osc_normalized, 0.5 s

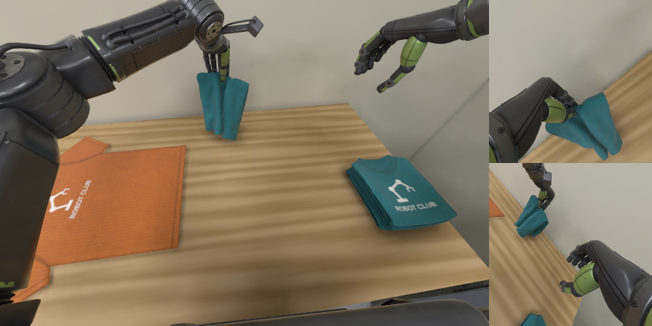R 470 -309 311, 19 7 -98, 89 41 21, 44, tips 15 17 125, 21 76 125, 4 77 126, -13 77 122, -27 79 109. L 678 1 229, 16 -2 -99, -98 12 -16, 0, tips 12 -39 125, 21 -53 126, 4 -53 127, -13 -47 122, -28 -49 109. Base. Head -5 50. Camera 100 -9 504, 64 -5 -77, -9 -100 0

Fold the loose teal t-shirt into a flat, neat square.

[0.000, 0.000, 0.000, 0.000, 0.000, 0.000, 0.08, 0.000, 0.000, 0.000, 0.000, 0.000, 0.000, 0.000, 0.000, 0.000, 0.000, 0.000, 0.000, 0.000, 0.000, 0.000, 0.054, -0.015, -0.033, -0.004, -0.015, 0.164, 1.00, 0.000, 0.000, 0.000, 0.000, 0.000, 0.000, 0.000, 0.000, 0.000, 0.000, 0.000, 0.000, 0.000, 0.000, 0.000, 0.000, 0.000, 0.000, 0.000, 0.000]
